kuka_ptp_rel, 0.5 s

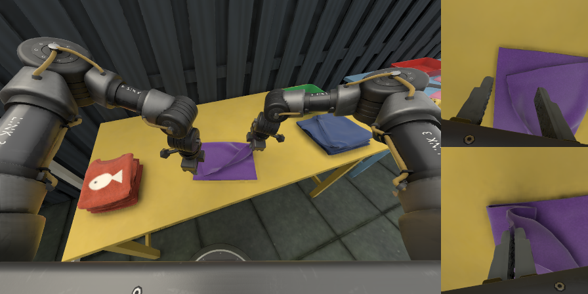R joints 96 22 -113 98 -61 -16 75, 594 -154 880, 33 6 -94, -94 1 -33, 4. L joints 103 13 -114 119 -67 -10 98, 461 98 907, 19 -3 -98, 98 -11 19, 52. Torso joints 727. Base. Camera 127 0 1419, 65 0 -76, 0 -100 0

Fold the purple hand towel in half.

R: PTP_REL {A1 -0.67, A2 -0.99, A3 -0.17, A4 -2.93, A5 -0.07, A6 1.64, A7 -1.41}
R: GRIP(0.0)
L: PTP_REL {A1 -1.93, A2 1.31, A3 -0.08, A4 -5.88, A5 0.39, A6 6.80, A7 -2.53}
